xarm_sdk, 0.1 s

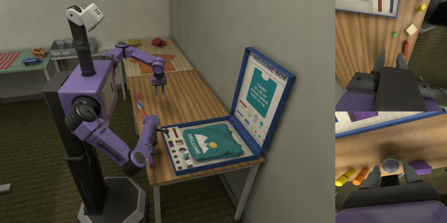R 332 10 54, 0 0 -100, 24 -97 0, 63. L 371 321 261, 0 0 -100, -99 -16 0, 33. Base. Camera 428 -966 1056, 0 80 -59, 100 0 0
right.set_servo_cartesian([332.2, 10.3, 54.1, 180.0, 0.1, 13.7])
right.set_gripper_position(566)
left.set_servo_cartesian([371.5, 321.3, 261.3, -180.0, 0.2, -80.6])
left.set_gripper_position(303)
base.move(0.0, 0.0, 0.0)

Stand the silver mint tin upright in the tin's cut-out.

right.set_servo_cartesian([332.0, 10.4, 38.5, 180.1, 0.0, 13.7])
left.set_servo_cartesian([371.5, 321.1, 261.3, -180.0, 0.2, -80.6])
